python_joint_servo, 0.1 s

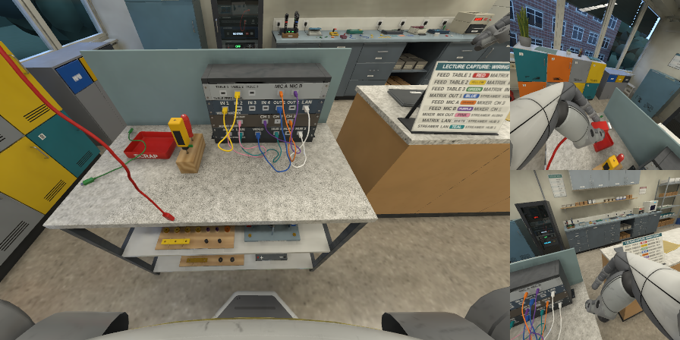R joints 127 115 -96 105 -78 66 -114, 517 -425 1340, 37 53 -76, 82 -57 0, 12, tips 15 31 134, 17 71 135, 7 47 80, -11 43 71. L joints 146 90 -86 123 -96 112 -35, 445 301 1422, 78 -12 -62, -16 -99 0, 7, tips 15 -32 135, 17 -62 136, 7 -48 67, -11 -46 60. Torso joints 714. Base. Head 0 48. Camera 132 -4 1411, 67 0 -74, 0 -100 0
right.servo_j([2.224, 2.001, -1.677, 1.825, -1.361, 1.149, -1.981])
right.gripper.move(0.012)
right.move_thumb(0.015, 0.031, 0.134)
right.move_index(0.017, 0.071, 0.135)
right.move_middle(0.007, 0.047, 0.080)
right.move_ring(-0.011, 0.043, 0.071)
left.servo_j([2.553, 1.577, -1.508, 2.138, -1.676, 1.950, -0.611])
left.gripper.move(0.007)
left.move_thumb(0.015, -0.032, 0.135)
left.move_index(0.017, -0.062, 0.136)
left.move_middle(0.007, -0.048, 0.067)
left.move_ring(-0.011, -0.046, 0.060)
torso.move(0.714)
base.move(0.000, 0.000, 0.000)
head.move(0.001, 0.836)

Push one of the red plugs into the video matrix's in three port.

right.servo_j([2.225, 1.999, -1.675, 1.827, -1.363, 1.151, -1.977])
right.move_index(0.016, 0.070, 0.135)
right.move_middle(0.006, 0.047, 0.080)
right.move_ring(-0.011, 0.043, 0.070)
left.servo_j([2.552, 1.581, -1.508, 2.138, -1.677, 1.948, -0.614])
left.gripper.move(0.000)
left.move_thumb(0.021, -0.048, 0.130)
left.move_index(0.020, -0.045, 0.129)
left.move_middle(0.007, -0.049, 0.067)
left.move_ring(-0.011, -0.047, 0.060)
base.move(0.001, -0.016, 0.000)
head.move(0.001, 0.833)
